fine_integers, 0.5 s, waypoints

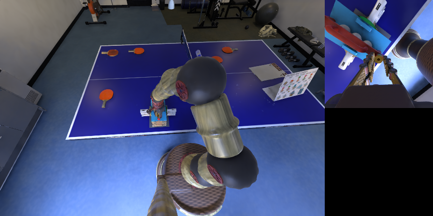R 431 199 229, 1 0 -100, -78 -63 0, 26. Base. Head -3 60. Camera 42 191 1038, 49 -3 -87, -5 -100 0
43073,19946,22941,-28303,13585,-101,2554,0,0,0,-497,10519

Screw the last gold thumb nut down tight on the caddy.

43108,20000,22949,-17476,26135,-85,1972,54,19,-1,-541,10541
